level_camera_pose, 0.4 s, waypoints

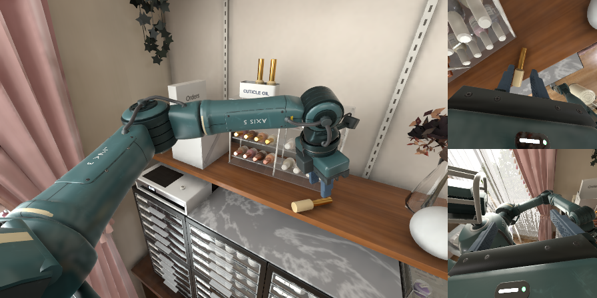R 237 -28 116, -97 18 19, 20 1 98, 110. L 224 292 385, 29 93 21, 25 14 -96, 34. Camera 372, 0 46 89, 100 0 0
R559493279403518519520501598110 L556573346529593521525514404034

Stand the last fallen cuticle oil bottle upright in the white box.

L560587350529593521525513404034
